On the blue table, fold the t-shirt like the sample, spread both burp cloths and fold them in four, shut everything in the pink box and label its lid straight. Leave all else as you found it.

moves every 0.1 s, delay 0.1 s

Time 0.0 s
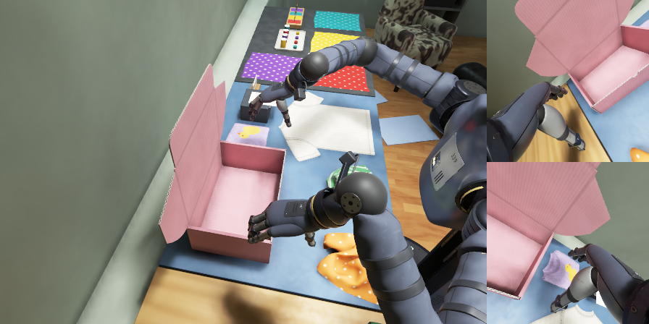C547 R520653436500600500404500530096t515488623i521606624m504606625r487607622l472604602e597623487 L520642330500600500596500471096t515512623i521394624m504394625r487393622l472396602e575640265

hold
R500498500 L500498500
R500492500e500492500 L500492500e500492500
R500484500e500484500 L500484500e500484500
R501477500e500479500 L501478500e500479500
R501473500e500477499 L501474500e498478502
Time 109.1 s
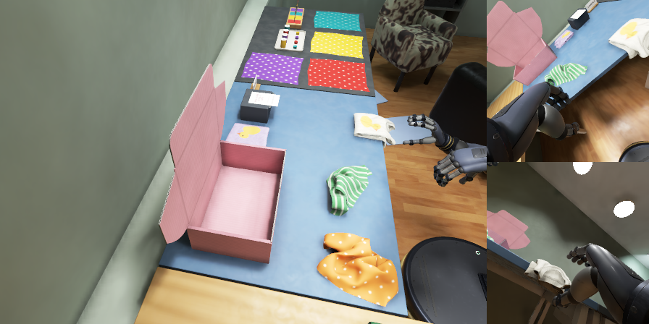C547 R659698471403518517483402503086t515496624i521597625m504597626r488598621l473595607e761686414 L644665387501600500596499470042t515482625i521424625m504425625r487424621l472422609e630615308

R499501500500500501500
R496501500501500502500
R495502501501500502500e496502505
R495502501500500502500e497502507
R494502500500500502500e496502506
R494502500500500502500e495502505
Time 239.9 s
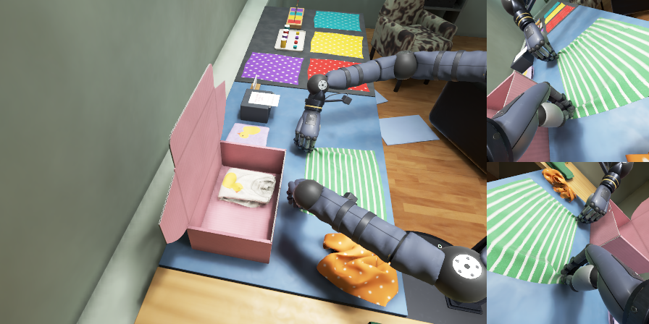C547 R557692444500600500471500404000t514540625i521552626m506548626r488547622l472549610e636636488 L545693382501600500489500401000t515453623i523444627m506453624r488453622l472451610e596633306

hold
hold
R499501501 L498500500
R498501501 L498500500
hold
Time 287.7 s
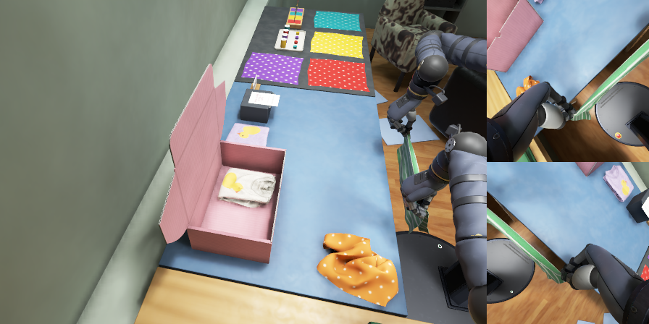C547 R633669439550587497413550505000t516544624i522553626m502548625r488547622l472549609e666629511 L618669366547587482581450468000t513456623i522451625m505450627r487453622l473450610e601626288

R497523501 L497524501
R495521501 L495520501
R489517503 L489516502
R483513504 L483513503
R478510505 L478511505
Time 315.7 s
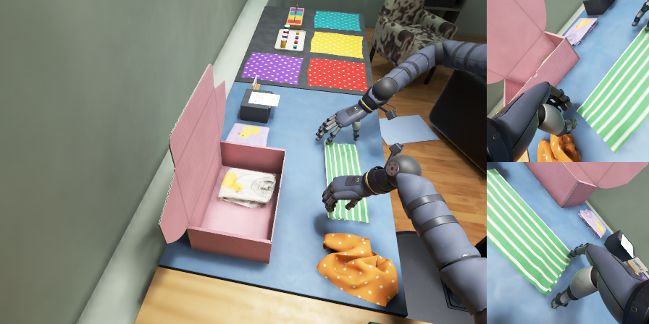C547 R589691455500600500401500485096t515493625i521601625m504636616r485632610l467614595e675636511 L567677374506600497589494456022t515472624i521435625m504434625r487434622l473432610e604630284

R499494500 L503499505500507501500t500507500i500493500m500493500r500493500l500493500
R497489500 L505497511501513502500
R496487500501499500500 L506497514502515502500
R497487499 L506498514502515501500e498496502
R498488500500500500500 L506498513501515501500
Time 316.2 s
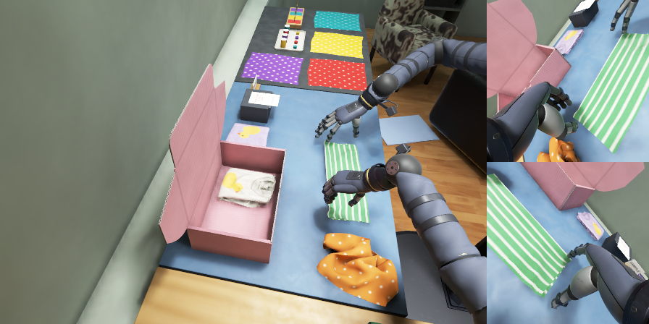C547 R588687455500600500401500485096t515493625i521601625m504636616r485632610l467614594e674635511 L569676378503600498580496440035t515478624i521428625m504428625r487428622l473425610e603630285

R498489500 L506498513501515502500
R499489500 L507500514502514502500
R499490500 L507500514502514501500
R500491502500499500500 L507500514501515501500
R502490504 L507500514500515501500
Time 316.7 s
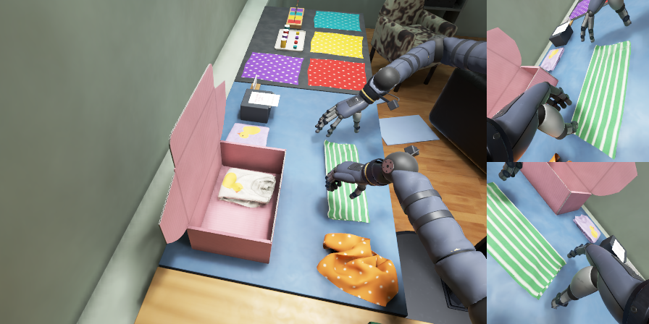C547 R587681455500600500401500485096t515493625i521601625m504636616r485632610l467614594e673633511 L573675386500600500560500420036t515479624i521428625m504427625r487427622l473425610e602629287

R503490508500499500500 L507502514500515500500
R504491510500499500500 L508502514500515500500
R504492511500499500500 L508503514500515500500
R505492512500499500500 L507503514501515500500
R506493512500499500500 L507503515501515499500
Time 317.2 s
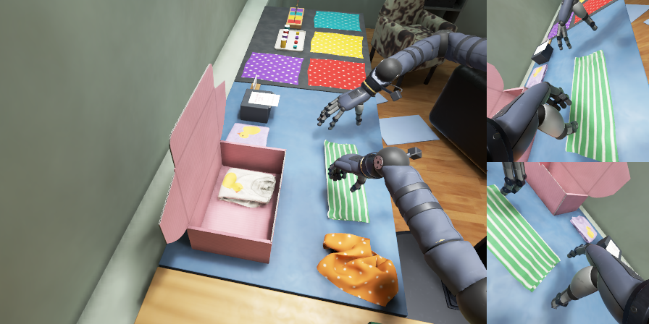C547 R589676460500600500402500483096t515493625i521601625m504636616r485632610l467614594e676629513 L577677394500600500535500406036t515479624i521428625m504427625r487427622l473425610e599629292

R506493512500499500500 L507504516500515499500
R506494512500498500500 L507504518500515500500
R505494511500498500500 L507504519501515500500e494500517
R505495511500498500500 L507505520501514500500
R506496511500498500500 L506505521501514500500
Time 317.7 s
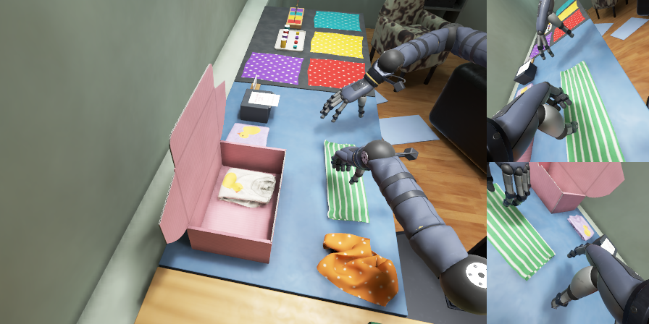C547 R592673467500600500402500480096t515493625i521601625m504636616r485632610l467614594e683625516 L580679403500600501507501400036t515479624i521428625m504427625r487427622l473425610e596630300

R507497511500497500500 L507507522501515500500
R507497510 L507506521501514500500
R504498507 L504504513501509500500
R502499502 L501501504
hold
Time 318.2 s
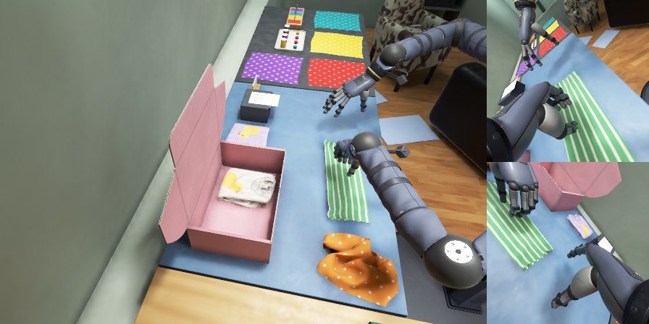C547 R595671472500600500403500477096t515493625i521601625m504636616r485632610l467614594e688621517 L583682413500600502485502401036t515479624i521428625m504427625r487427622l473425610e594633311

hold
hold
hold
L500507501
R500500500500499500500 L500515501499499500500
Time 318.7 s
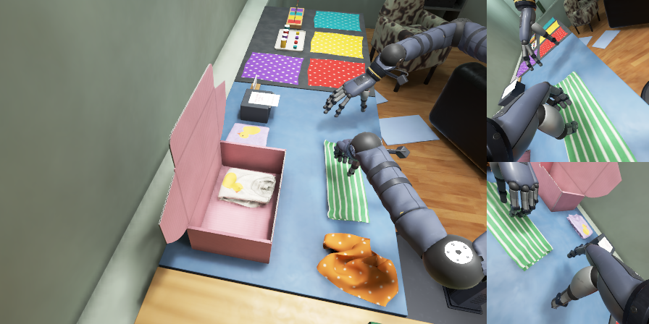C547 R595671471500600500403500477096t515493625i521601625m504636616r485632610l467614594e688621517 L583682413500600502486502401036t515479624i521428625m504427625r487427622l473425610e595633311

L500518501
L499517501
L499517501
L500515501500499501500
L500509501
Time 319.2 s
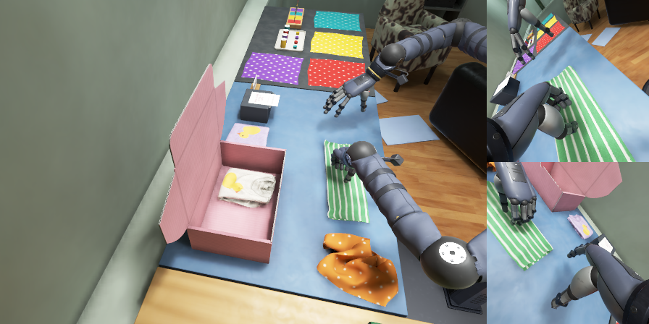C547 R595671471500600500403500476096t515493625i521601625m504636616r485632610l467614594e688621517 L583691413501600501487501401036t515479624i521428625m504427625r487427622l473425610e596637313

hold
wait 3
L500501500
L500502500
L501502500
hold
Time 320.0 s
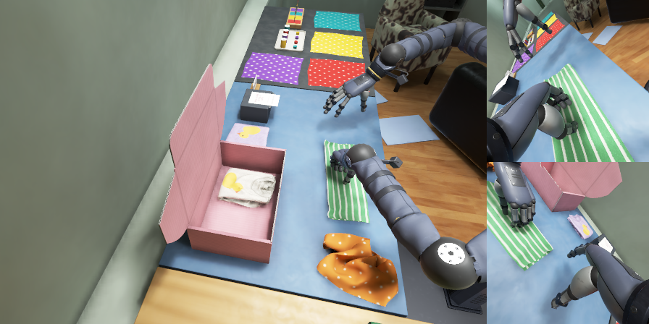C547 R595671471500600500403500476096t515493625i521601625m504636616r485632610l467614594e688621517 L583693414500600501487501401036t515479624i521428625m504427625r487427622l473425610e596638313

L500502499
hold
L500502500
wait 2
Lt500495500i500504500m500504500r500505500l500503500
Li500505500m500505500
L500503499t500495500i500505500r500505500l500503500
Lt500495500i500505500m500505500r500505500l500504500
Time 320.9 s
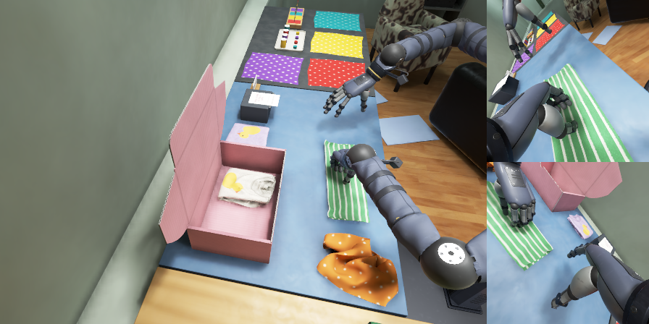C547 R595671471500600500403500476096t515493625i521601625m504636616r485632610l467614594e688621517 L583693414500600501487501401031t515477624i521431625m504431625r487431622l473427610e596639313

Lt500495500i500505500m500505500r500505500l500505500
R499500500 L500503500t501495500i500505500m500505500r500505500
Lt501494500i500506500m500505500r500505500l500506500
Lt501494500i500506500m500505500r500505500l500505500
L500502500t501493500i500506500m500505500r500506500l500506500
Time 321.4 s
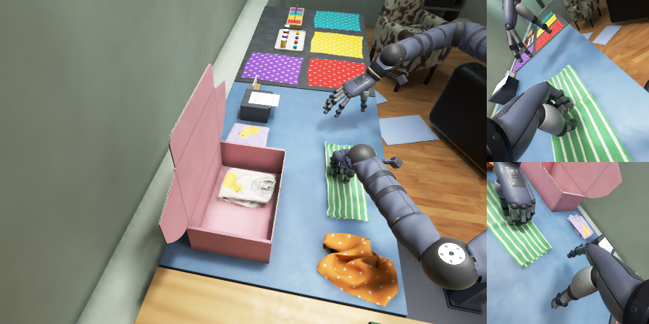C547 R595671471500600500403500476096t515493625i521601625m504636616r485632610l467614594e688621517 L583693414500600501487501401021t514473625i521437626m504437625r487439622l473434610e596639313

Lt500497499i500507500m500505500r500506500l500506500
L500503500i500507500m500505500r500506500l500506500
Li500507499m500505500r500506500l500506499
Li500508499m500505500r500506500l500506499
Li500507499m500505500r500506499l500506500
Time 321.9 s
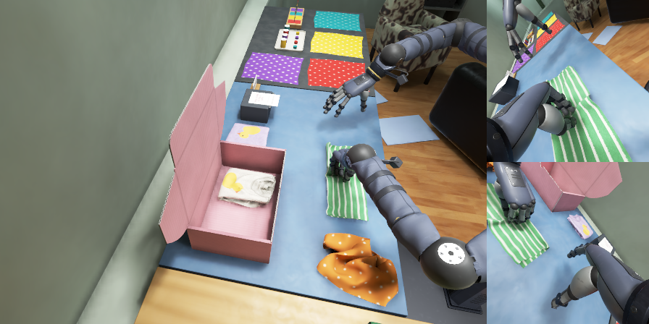C547 R595671471500600500403500476096t515493625i521601625m504636616r485632610l467614594e688621517 L583693414500600501487501401009t515470624i521447626m504445625r487448622l473443609e596639313

L500502499m500505500
Lt500498500i500501500l500504500
Lt502483496i499506498m500504498
Lt504469488i498514493m501507495
Lt505461480i498520489m501510494
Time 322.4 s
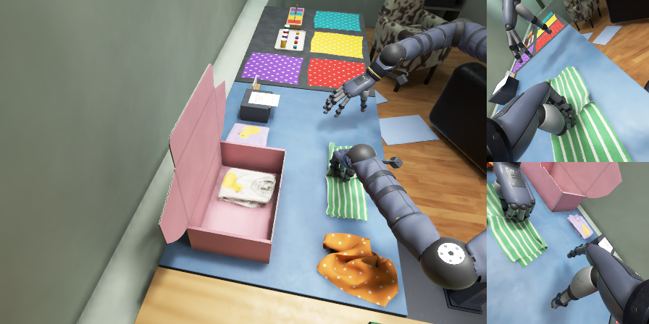C547 R595671471500600500403500476096t515493625i521601625m504636616r485632610l467614594e688621517 L583693414500600501487501401001t515468624i521453625m504451625r487453621l472451609e596639313

Lt505463481
Li497521489
L499503499
Lt506466482i497523488m500509496
Lt506466482
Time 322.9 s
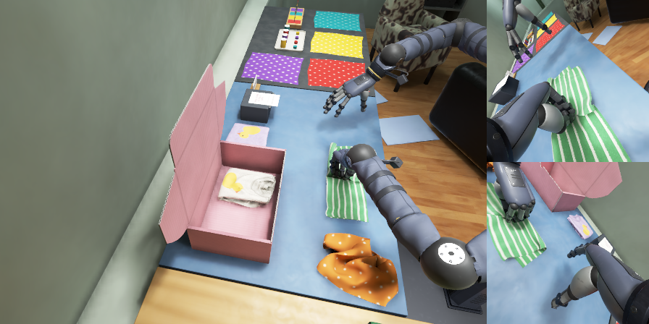C547 R595671471500600500403500476096t515493625i521601625m504636616r485632610l467614594e688621517 L583693414500600501487501401000t514462623i521451625m505454624r487453621l472451609e596639313

hold
L500502499
Lt505466482
hold
hold
hold
L500503499
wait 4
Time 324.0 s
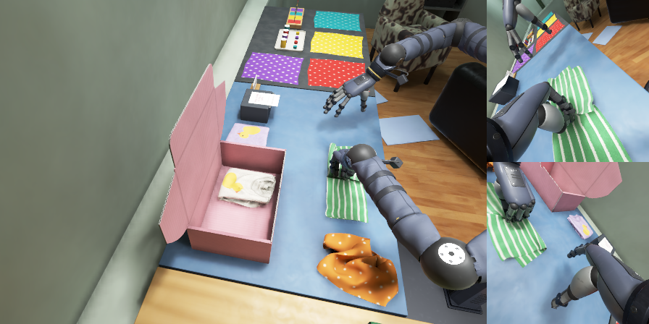C547 R595671471500600500403500476096t515493625i521601625m504636616r485632610l467614594e688621517 L583693414500600501487501401000t515462623i522451625m507453624r487453621l472451609e596639313

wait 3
L500494500
L500487499
L499483500501500499500t505465482
L500482500
L500482499
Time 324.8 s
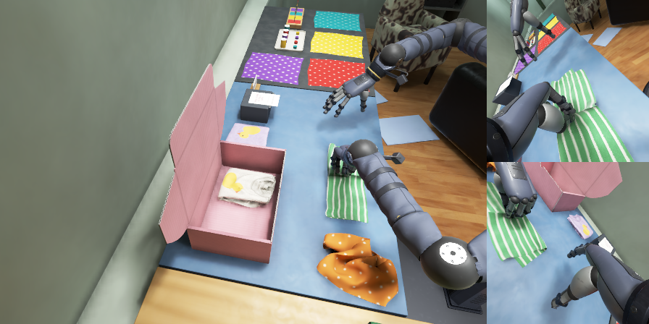C547 R595671471500600500403500476096t515493625i521601625m504636616r485632610l467614594e688621517 L583688414501600502487502401000t515462623i522451625m507453625r487453621l472451609e596637313

L500482499500501500500
L500483500t505465481
L500484500
L500490500
hold
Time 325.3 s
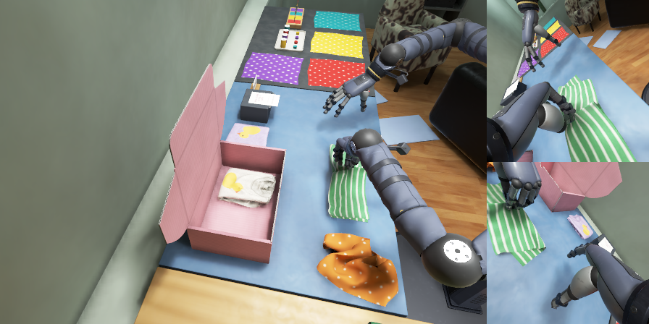C547 R595671471500600500403500476096t515493625i521601625m504636616r485632610l467614594e688621517 L583679414500600502486502401000t515462623i522451625m507453625r487453621l472451609e594633312

hold
hold
L499508501
L498516501
L498519501
L498519502
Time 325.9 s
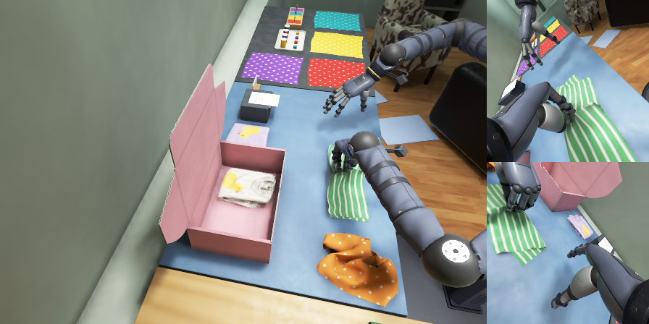C547 R595671471500600500403500476096t515493625i521601625m504636616r485632610l467614594e688621517 L582683414501600502486502401000t515462623i522451625m507453625r487453621l472451609e595634313

L498519502e502506503
L499518502
L499510501501499501500
L500504500
L500501499500500500500
